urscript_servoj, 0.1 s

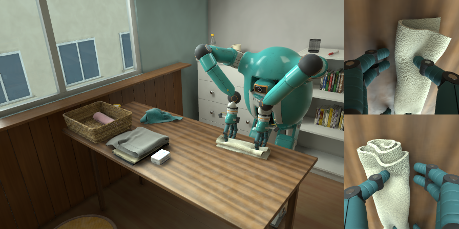R joints 127 36 -127 123 66 -43 -62, 395 -74 784, 21 1 -98, -98 -5 -21, 40, tips 0 -29 145, 12 28 146, -12 28 146. L joints 125 42 -128 126 -115 45 121, 384 104 784, 19 0 -98, 98 6 19, 39, tips 0 28 145, 12 -28 147, -12 -28 147. Torso joints 435. Base. Camera 1610 655 1557, -66 -63 -40, -67 74 -6
servoj([2.2197, 0.6334, -2.2248, 2.1409, 1.1529, -0.7567, -1.0896]) # right
rq_move(175) # right
set_thumb([0.000, -0.029, 0.145]) # right
set_index([0.012, 0.028, 0.146]) # right
set_middle([-0.012, 0.028, 0.146]) # right
servoj([2.1863, 0.7322, -2.2258, 2.2029, -2.0122, 0.7885, 2.1136]) # left
rq_move(176) # left
set_thumb([0.000, 0.028, 0.145]) # left
set_index([0.012, -0.028, 0.147]) # left
set_middle([-0.012, -0.028, 0.147]) # left
set_torso([0.435])
set_base([0.000, 0.000, 0.0000])

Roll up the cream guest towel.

servoj([2.2124, 0.6315, -2.2305, 2.1314, 1.1550, -0.7469, -1.1067]) # right
rq_move(190) # right
set_thumb([0.000, -0.025, 0.145]) # right
set_index([0.012, 0.023, 0.146]) # right
set_middle([-0.012, 0.024, 0.146]) # right
servoj([2.1819, 0.7226, -2.2277, 2.1889, -2.0056, 0.7904, 2.1063]) # left
rq_move(193) # left
set_thumb([0.000, 0.024, 0.146]) # left
set_index([0.012, -0.023, 0.147]) # left
set_middle([-0.012, -0.023, 0.147]) # left
